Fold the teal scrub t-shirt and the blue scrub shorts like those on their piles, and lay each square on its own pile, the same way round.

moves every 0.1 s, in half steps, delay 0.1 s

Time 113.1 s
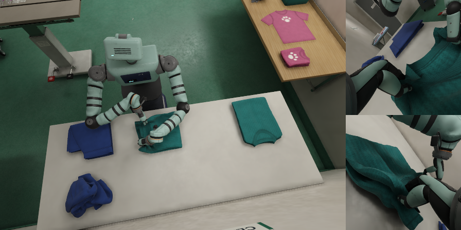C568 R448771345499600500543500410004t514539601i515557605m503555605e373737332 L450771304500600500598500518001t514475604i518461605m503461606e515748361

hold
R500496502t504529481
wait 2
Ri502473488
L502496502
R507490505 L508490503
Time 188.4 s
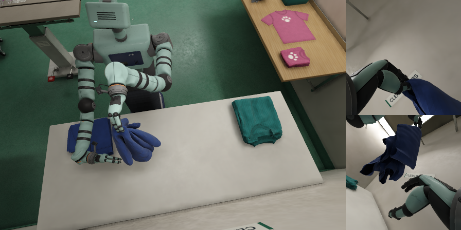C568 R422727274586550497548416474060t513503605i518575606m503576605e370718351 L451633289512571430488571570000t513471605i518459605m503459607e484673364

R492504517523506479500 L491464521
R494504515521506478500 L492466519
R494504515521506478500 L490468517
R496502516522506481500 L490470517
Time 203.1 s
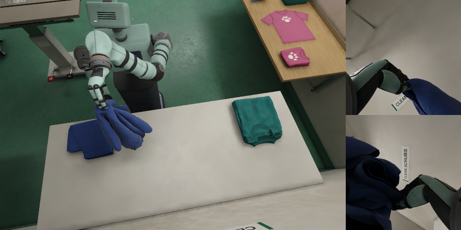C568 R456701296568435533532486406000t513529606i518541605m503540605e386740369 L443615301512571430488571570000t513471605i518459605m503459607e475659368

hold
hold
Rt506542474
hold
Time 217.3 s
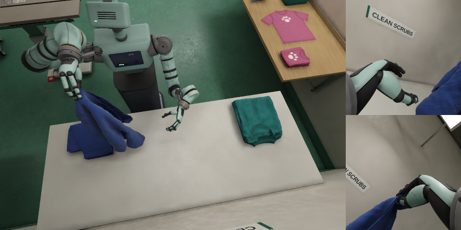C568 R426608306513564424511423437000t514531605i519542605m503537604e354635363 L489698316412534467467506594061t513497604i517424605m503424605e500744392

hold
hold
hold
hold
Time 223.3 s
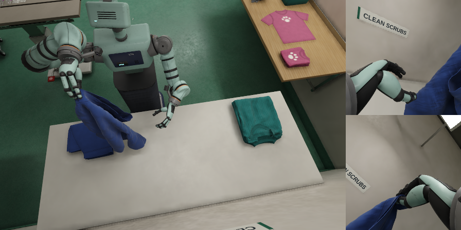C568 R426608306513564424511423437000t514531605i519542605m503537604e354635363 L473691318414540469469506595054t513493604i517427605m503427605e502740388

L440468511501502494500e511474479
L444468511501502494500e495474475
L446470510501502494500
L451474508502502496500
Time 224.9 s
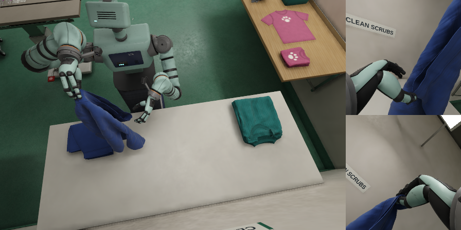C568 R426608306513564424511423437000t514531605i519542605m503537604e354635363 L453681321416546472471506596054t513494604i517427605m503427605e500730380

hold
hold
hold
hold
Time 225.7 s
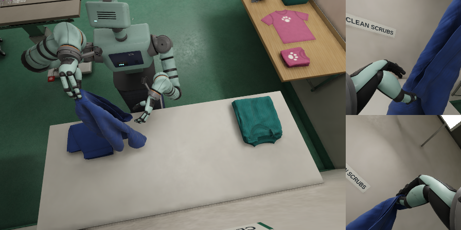C568 R426608306513564424511423437000t514531605i519542605m503537604e354635363 L453681321416546472471506596054t513494604i517427605m503427605e500730380

hold
hold
hold
hold
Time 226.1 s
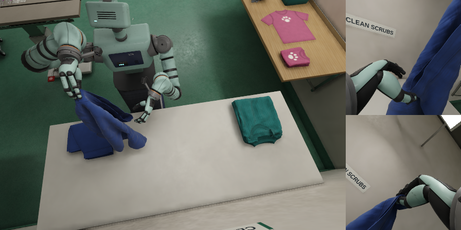C568 R426608306513564424511423437000t514531605i519542605m503537604e354635363 L453681321416546472471506596054t513494604i517427605m503427605e500730380

hold
hold
hold
hold
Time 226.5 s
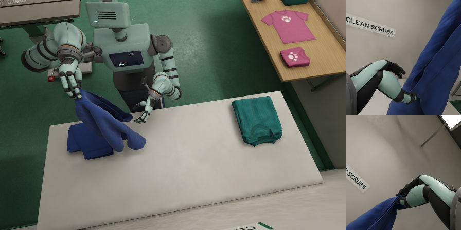C568 R426608306513564424511423437000t514531605i519542605m503537604e354635363 L453681321416546472471506596054t513494604i517427605m503427605e500730380

hold
hold
hold
hold
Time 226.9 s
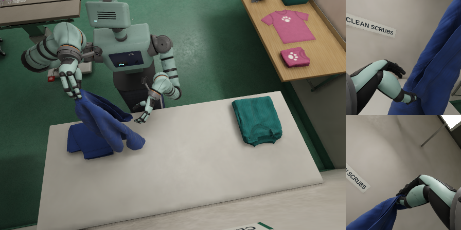C568 R426608306513564424511423437000t514531605i519542605m503537604e354635363 L453681321416546472471506596054t513494604i517427605m503427605e500730380

hold
hold
hold
hold
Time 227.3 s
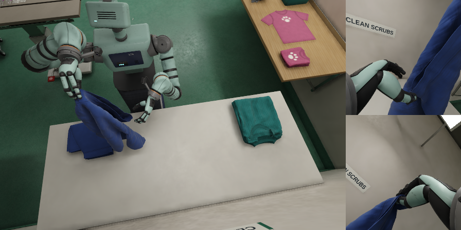C568 R426608306513564424511423437000t514531605i519542605m503537604e354635363 L453681321416546472471506596054t513494604i517427605m503427605e500730380

hold
hold
hold
hold
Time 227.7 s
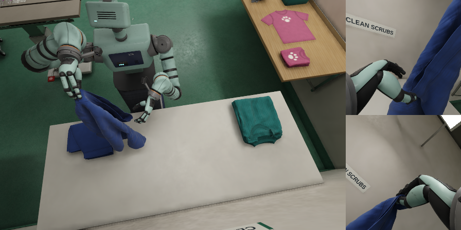C568 R426608306513564424511423437000t514531605i519542605m503537604e354635363 L453681321416546472471506596054t513494604i517427605m503427605e500730380

hold
L492500501
L484506498
L481512494e496506503
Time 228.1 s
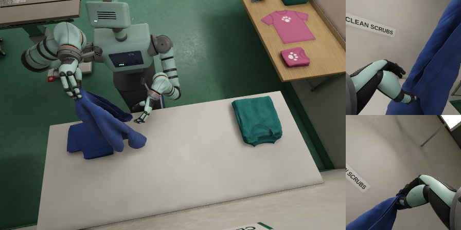C568 R426608306513564424511423437000t514531605i519542605m503537604e354635363 L451682320416546472471506596054t513494604i517427605m503427605e499731380

L477514493e505504505
L475516493e500506504
L475516493
L479514493
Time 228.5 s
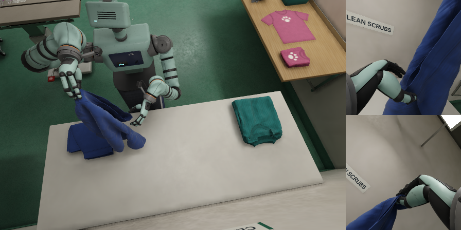C568 R426608306513564424511423437000t514531605i519542605m503537604e354635363 L446685318416546472471506596054t513494604i517427605m503427605e499732380

L484508496
L492502501
hold
hold
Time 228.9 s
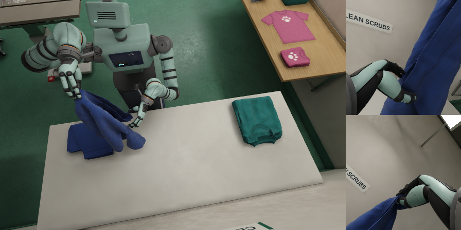C568 R426608306513564424511423437000t514531605i519542605m503537604e354635363 L443688317416546472471506596054t513494604i517427605m503427605e497733381

Lt500497500i500503500m500503500
Lt500495500i500505500m500505500
Lt500495500m500505500
Ri494472482 Lt500495500i500505500m500505500
Lt500496500i500505500m500505500
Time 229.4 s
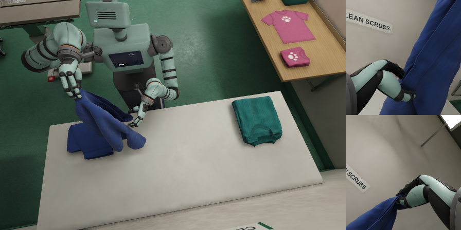C568 R426608306513564424511423437000t514531605i519542605m503537604e354635363 L443688317416546472471506596045t513490604i517432605m503431605e497733381

Lt500496500i500505500m500505500
Lt500496500i500505500m500505500
Lt500496500i500505500m500505500
Lt500496500i500505500m500505500
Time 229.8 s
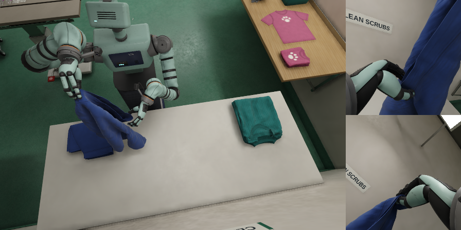C568 R426608306513564424511423437000t514531605i519542605m503537604e354635363 L443687317416546472471506596033t513484604i517439605m503438605e497733381

Lt500496500i500505500m500505500
Lt500496500i500505500m500505500
Lt500496500i500505500m500505500
Lt500496500i500505500m500505500
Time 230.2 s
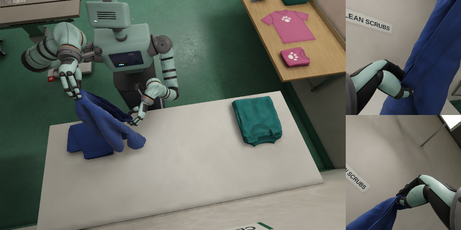C568 R426608306513564424511423437000t514531605i519542605m503537604e354635363 L443688317416546472471506596023t513480604i517445605m503444605e497733381

Lt500496500i500505500m500505500
Lt500496500i500506500m500505500
Lt500496500i500506500m500505500
Lt499495500i500506500m500505500
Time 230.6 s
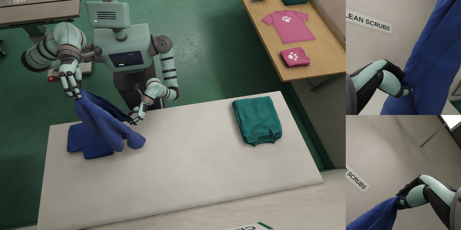C568 R426608306513564424511423437000t514531605i519542605m503537604e354635363 L443687317416546472471506596014t513476605i517450606m503450605e497733381

Lt499495500i500506500m500506500
Lt500495500i500506500m500506500
Lt500495500i500507499m500506500
Lt500495500i500506498m500506500
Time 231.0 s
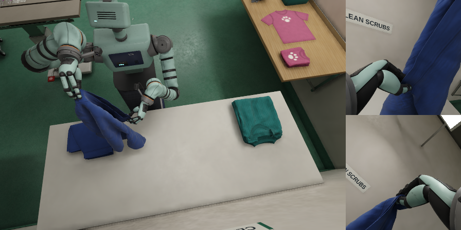C568 R426608306513564424511423437000t514531605i519542605m503537604e354635363 L443687317416546472471506596003t513471605i517456606m503456606e497733381

Lt500493499m500506499
Lt501490497i499506498m500504498
Lt503474489i498517492m501509494
Lt505462478i497526485m502513491
Lt506459474i496528482m502514490
Lm502514491
hold
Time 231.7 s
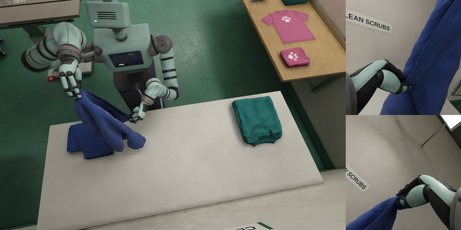C568 R426608306513564424511423437000t514531605i519542605m503537604e354635363 L443687317416546472471506596000t513470605i518458606m503460605e497733381

hold
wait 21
L512492503497500494500
R497496506502502500500 L528486505495502487500
R497498506502504502500 L540480505494504481500
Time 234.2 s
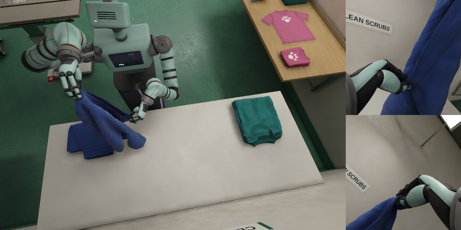C568 R426608306513564424511423437000t514531605i519542605m503537604e354635363 L445687317417548471471508595000t514470605i519457606m504460605e498733381

R499500506502504502500 L550474504493504477500
R499502506502504502500 L558470503491506475500
R497504508502504502500 L562466503489506473500
R497506508504504502500 L562462501489506471500t505460475e539458493
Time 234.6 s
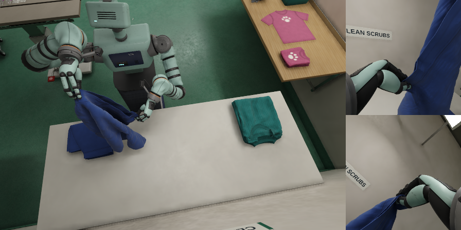C568 R425608306510565425510424435000t514531605i519542605m503537604e354634363 L455683317425560471477517596000t514470605i519457606m504461605e508726379

R495508505504504500500 L559462497491506471500
R497510506504504500500 L557460495491504471500i495529482
R498512504502504502500 L555458495489504471500
R498514504502504502500 L553456494489506471500
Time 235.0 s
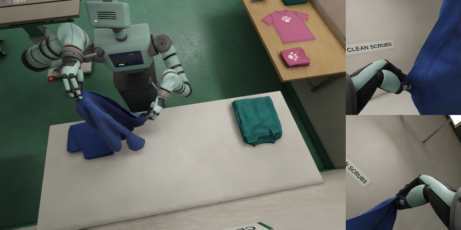C568 R425612307506568427509426433000t514531605i519542605m503537604e354634363 L471674316441574469487530595000t514470605i519457606m504461605e518713378

R498514504504506502500 L551456492489504471500e517456494
R500516504504504502500 L550454490487500472500e509462493
R500518504504504500500 L550454490485496474500e509466495
R500522504506504501500 L546452487483492474500e507466495
